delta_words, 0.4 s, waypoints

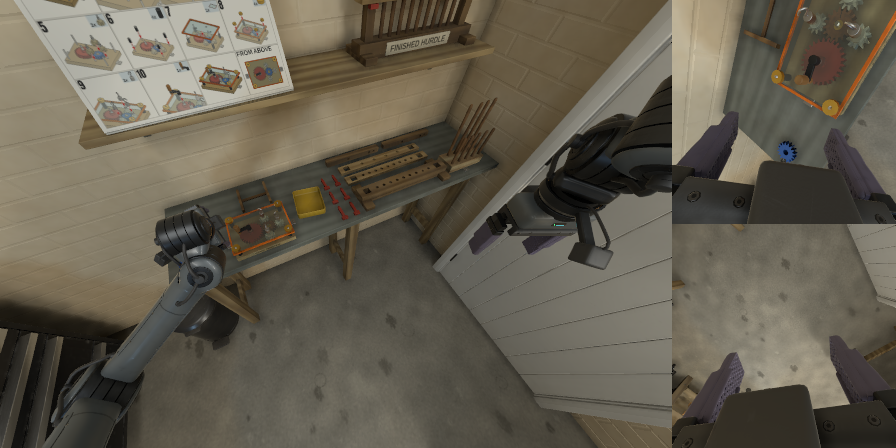R 315 370 201, 0 100 0, 100 0 0, 94. L -336 519 333, -27 79 55, 49 60 -63, 94. Base. Head 0 56. Camera 707, 0 83 56, 100 0 0

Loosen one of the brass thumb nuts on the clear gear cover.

R right 108 down 3 away 26 tipaway 15 cw 20 tipleft 11 L left 2 down 8 near 10 tipnear 3 tipright 2 B500500500
